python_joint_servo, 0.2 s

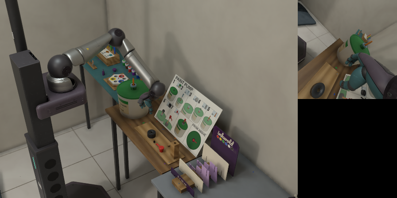R joints -11 85 -53 88 -83 -91 6, 495 -86 155, 14 4 -99, -5 100 3, 58, tips 15 11 124, 24 83 126, 6 84 125, -10 40 67, -21 39 59. Torso joints 869. Base. Camera -455 -1517 1439, 46 68 -58, 83 -56 0
arm.servo_j([-0.184, 1.478, -0.931, 1.539, -1.443, -1.580, 0.110])
arm.gripper.move(0.058)
arm.move_thumb(0.015, 0.011, 0.124)
arm.move_index(0.024, 0.083, 0.126)
arm.move_middle(0.006, 0.084, 0.125)
arm.move_ring(-0.010, 0.040, 0.067)
arm.move_little(-0.021, 0.039, 0.059)
torso.move(0.869)
base.move(0.000, 0.000, 0.000)

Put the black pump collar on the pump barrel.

arm.servo_j([-0.065, 1.640, -0.954, 1.288, -1.531, -1.597, 0.151])
arm.move_thumb(0.015, 0.010, 0.124)
torso.move(0.871)
